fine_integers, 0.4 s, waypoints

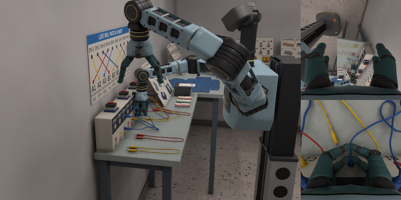R 523 -350 53, -1 0 -100, 10 99 0, 0, tips 19 -7 128, 19 4 128, -19 10 130, -19 -11 130. L 437 273 404, 2 -20 -98, 100 8 0, 112, tips 19 66 131, 19 -66 131, -19 -66 131, -19 66 131. Base. Camera 289 1290 638, 11 -95 -29, -99 -11 -1
52338,-35025,5294,-1583,-31284,-13,0,1873,-677,12814,1857,391,12773,-1857,1041,12984,-1857,-1128,12992,43734,27350,40400,20275,21861,-2082,11170,1857,6611,13104,1857,-6606,13105,-1857,-6607,13104,-1857,6615,13101,0,0,0

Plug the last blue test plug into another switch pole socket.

52389,-34989,5296,-1447,-31324,-82,2250,1877,-1884,13132,1857,1958,13092,-1857,1997,13102,-1857,-1966,13120,43881,27277,40372,20284,21871,-2087,11170,1857,6611,13104,1857,-6606,13105,-1857,-6607,13104,-1857,6615,13101,26,-4,6
